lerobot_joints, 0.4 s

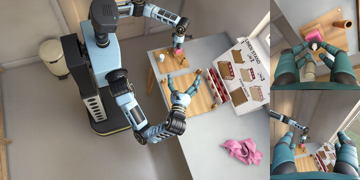R joints 16 52 53 117 -54 89 -131, 347 -335 537, 54 84 -7, 78 -47 41, 112, tips 19 -66 131, 19 66 131, -19 66 131, -19 -66 131. L joints 72 16 -74 67 -110 92 -69, 554 73 112, 0 -1 -100, -45 -89 1, 27, tips 18 20 132, 19 -23 132, -19 -19 131, -19 19 131. Torso joints 741. Base. Camera -4 -662 1475, 12 34 -93, 95 -31 1
{"right_j1.pos": 16.1, "right_j2.pos": 51.9, "right_j3.pos": 52.8, "right_j4.pos": 116.6, "right_j5.pos": -54.4, "right_j6.pos": 89.1, "right_j7.pos": -131.4, "right_grip.pos": 100, "right_thumb_x.pos": 18.6, "right_thumb_y.pos": -65.8, "right_thumb_z.pos": 131.2, "right_index_x.pos": 18.6, "right_index_y.pos": 65.7, "right_index_z.pos": 131.2, "right_middle_x.pos": -18.6, "right_middle_y.pos": 65.7, "right_middle_z.pos": 131.2, "right_ring_x.pos": -18.6, "right_ring_y.pos": -65.7, "right_ring_z.pos": 131.2, "left_j1.pos": 71.6, "left_j2.pos": 15.9, "left_j3.pos": -74.2, "left_j4.pos": 66.9, "left_j5.pos": -110.1, "left_j6.pos": 91.9, "left_j7.pos": -68.9, "left_grip.pos": 24, "left_thumb_x.pos": 18.5, "left_thumb_y.pos": 20.5, "left_thumb_z.pos": 131.7, "left_index_x.pos": 18.6, "left_index_y.pos": -22.9, "left_index_z.pos": 131.5, "left_middle_x.pos": -18.6, "left_middle_y.pos": -19.1, "left_middle_z.pos": 131.0, "left_ring_x.pos": -18.6, "left_ring_y.pos": 19.0, "left_ring_z.pos": 130.9, "t1.pos": 741.0, "forward.pos": 0.0, "left.pos": 0.0, "turn_left.pos": 0.0}

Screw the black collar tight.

{"right_j1.pos": 16.1, "right_j2.pos": 51.9, "right_j3.pos": 52.8, "right_j4.pos": 116.6, "right_j5.pos": -54.4, "right_j6.pos": 89.1, "right_j7.pos": -131.4, "right_grip.pos": 100, "right_thumb_x.pos": 18.6, "right_thumb_y.pos": -65.8, "right_thumb_z.pos": 131.2, "right_index_x.pos": 18.6, "right_index_y.pos": 65.7, "right_index_z.pos": 131.2, "right_middle_x.pos": -18.6, "right_middle_y.pos": 65.7, "right_middle_z.pos": 131.2, "right_ring_x.pos": -18.6, "right_ring_y.pos": -65.7, "right_ring_z.pos": 131.2, "left_j1.pos": 71.5, "left_j2.pos": 15.9, "left_j3.pos": -74.2, "left_j4.pos": 66.9, "left_j5.pos": -110.1, "left_j6.pos": 91.9, "left_j7.pos": -68.9, "left_grip.pos": 26, "left_thumb_x.pos": 18.5, "left_thumb_y.pos": 22.5, "left_thumb_z.pos": 130.7, "left_index_x.pos": 18.6, "left_index_y.pos": -22.9, "left_index_z.pos": 130.5, "left_middle_x.pos": -18.6, "left_middle_y.pos": -11.3, "left_middle_z.pos": 131.0, "left_ring_x.pos": -18.6, "left_ring_y.pos": 11.2, "left_ring_z.pos": 131.0, "t1.pos": 741.0, "forward.pos": 0.1, "left.pos": 0.0, "turn_left.pos": 0.0}
